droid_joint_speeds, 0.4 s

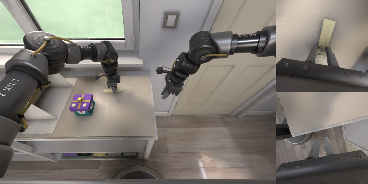R joints 105 29 -112 110 -56 10 82, 500 -135 131, 0 28 -96, 100 -1 0, 18. L joints 94 8 -121 64 -63 16 59, 627 154 30, 0 0 -100, 100 2 0, 30. Torso joints 691. Base. Head 0 50. Camera 127 0 602, 64 0 -77, 0 -100 0

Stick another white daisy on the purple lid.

[0.00, 0.00, 0.00, 0.00, 0.00, 0.00, 0.00, 0.84, 0.00, 0.00, 0.00, 0.00, 0.00, 0.00, 0.00, 0.86, 0.000, 0.000, 0.000, 0.000, 0.00, 0.00]
